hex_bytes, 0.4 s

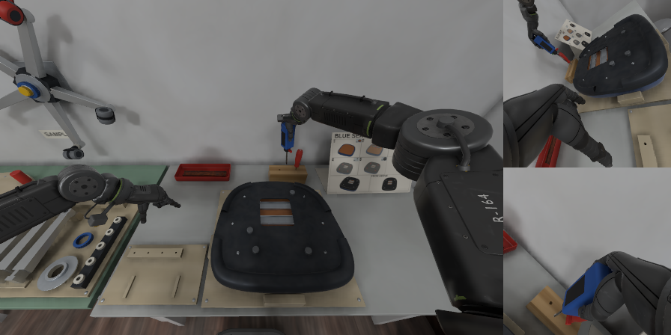R 138 359 592, -2 100 6, -12 -7 99, 36, tips 1 13 103, 18 60 105, 4 64 105, -10 67 102, -23 57 92. L -267 435 280, 0 100 0, -85 0 -53, 60, tips 13 10 103, 13 -88 104, 5 -37 63, -9 -34 56, -18 -33 50. Base. Head 0 42. Camera 1443, 0 67 74, 100 0 0

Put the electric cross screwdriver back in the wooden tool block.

8027FF7F4800800800BB580080080080080080080080080080080080080080080080A8067FA7FF809800403800800800800800800800800800800800800800800800A83823802800800
